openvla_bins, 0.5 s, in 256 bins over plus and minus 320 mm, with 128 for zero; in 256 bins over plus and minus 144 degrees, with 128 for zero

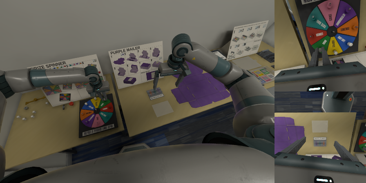R 171 -33 620, 0 55 83, -99 14 -9, 128. L -241 53 759, -1 55 84, -97 18 -13, 14. Base. Camera 1517, 0 -55 -83

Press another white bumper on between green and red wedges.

128 128 128 128 128 128 255 128 129 129 128 128 128 0 128 128 128
